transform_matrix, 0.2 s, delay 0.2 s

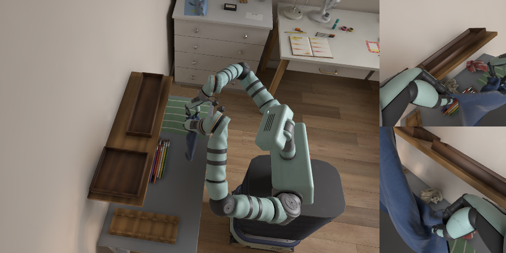R 563 -152 1014, -5 31 -95, 99 15 0, 0, tips 14 28 105, 17 40 105, 4 37 105. L 549 6 1155, -4 -28 -96, -99 12 0, 0, tips 14 -33 106, 21 -41 105, 6 -37 105. Base. Camera 523 628 2111, 3 -55 -83, -99 -12 4
right matrix: -0.143 0.988 -0.051 0.563 0.938 0.151 0.312 -0.152 0.317 -0.003 -0.949 1.014; gripper: 0.000; thumb: 0.014 0.028 0.105; index: 0.017 0.040 0.105; middle: 0.004 0.037 0.105
left matrix: -0.111 -0.993 -0.038 0.549 -0.952 0.117 -0.283 0.006 0.286 0.005 -0.958 1.155; gripper: 0.000; thumb: 0.014 -0.033 0.106; index: 0.021 -0.041 0.105; middle: 0.006 -0.037 0.105
base: 0.000 0.000 0.000

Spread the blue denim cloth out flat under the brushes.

right matrix: -0.145 0.988 -0.052 0.562 0.930 0.154 0.335 -0.146 0.339 0.000 -0.941 1.011; thumb: 0.015 0.047 0.098; index: 0.016 0.027 0.099; middle: 0.004 0.032 0.102
left matrix: -0.102 -0.995 -0.024 0.549 -0.961 0.104 -0.256 0.007 0.257 -0.003 -0.966 1.168; thumb: 0.015 -0.054 0.097; index: 0.016 -0.031 0.100; middle: 0.004 -0.032 0.102
base: 0.000 0.000 -0.001
